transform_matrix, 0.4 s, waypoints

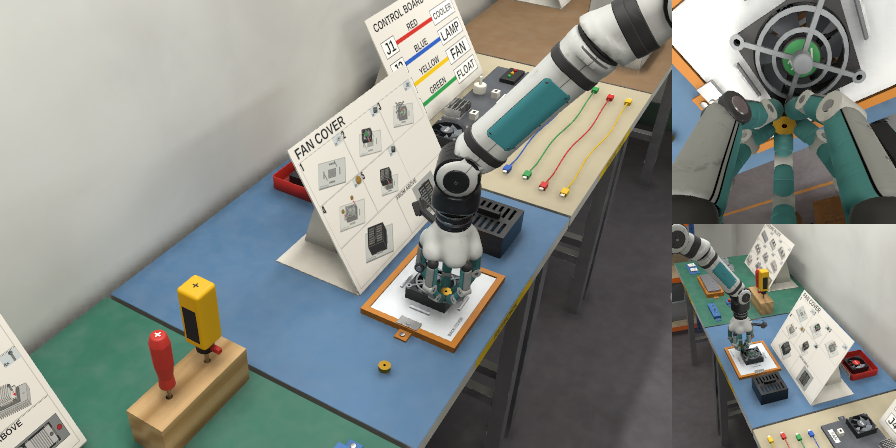R 474 350 60, 0 0 -100, -88 -47 0, 15, tips 0 -15 146, 15 -5 146, 9 13 146, -10 13 146, -14 -5 145. Base. Camera -206 1064 922, 66 -46 -59, -58 -81 -1
matrix: 0.471 -0.882 0.003 0.474 -0.882 -0.471 -0.001 0.350 0.002 -0.002 -1.000 0.060; gripper: 0.015; thumb: 0.000 -0.015 0.146; index: 0.015 -0.005 0.146; middle: 0.009 0.013 0.146; ring: -0.010 0.013 0.146; little: -0.014 -0.005 0.145
base: 0.000 0.000 0.000

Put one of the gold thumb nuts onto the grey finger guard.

matrix: 0.470 -0.883 0.002 0.474 -0.883 -0.470 -0.001 0.350 0.002 -0.002 -1.000 0.055; gripper: 0.001; thumb: 0.000 -0.006 0.142; index: 0.005 0.001 0.140; middle: 0.002 0.003 0.139; ring: -0.001 0.004 0.139; little: -0.004 -0.003 0.140
